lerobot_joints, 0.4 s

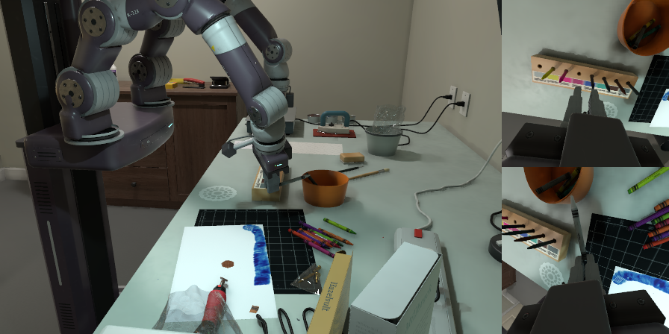R joints 9 28 33 86 37 43 -66, 467 -159 81, 1 42 -91, 45 -81 -37, 7. L joints -18 26 18 91 0 45 18, 460 61 144, 0 0 -100, 1 -100 0, 16. Torso joints 630. Base. Camera 539 -1031 442, -13 93 -34, 99 13 -1
{"right_j1.pos": 8.9, "right_j2.pos": 27.8, "right_j3.pos": 32.6, "right_j4.pos": 86.1, "right_j5.pos": 37.5, "right_j6.pos": 43.2, "right_j7.pos": -65.7, "right_grip.pos": 7, "left_j1.pos": -17.9, "left_j2.pos": 25.6, "left_j3.pos": 18.4, "left_j4.pos": 91.4, "left_j5.pos": -0.3, "left_j6.pos": 44.6, "left_j7.pos": 18.5, "left_grip.pos": 17, "t1.pos": 630.2, "forward.pos": 0.0, "left.pos": 0.0, "turn_left.pos": 0.0}

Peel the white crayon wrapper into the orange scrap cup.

{"right_j1.pos": 10.3, "right_j2.pos": 23.8, "right_j3.pos": 37.6, "right_j4.pos": 87.8, "right_j5.pos": 43.8, "right_j6.pos": 45.4, "right_j7.pos": -88.6, "right_grip.pos": 6, "left_j1.pos": -16.0, "left_j2.pos": 22.3, "left_j3.pos": 19.5, "left_j4.pos": 94.6, "left_j5.pos": 8.2, "left_j6.pos": 42.4, "left_j7.pos": 10.4, "left_grip.pos": 18, "t1.pos": 630.2, "forward.pos": -0.1, "left.pos": 0.0, "turn_left.pos": 0.0}
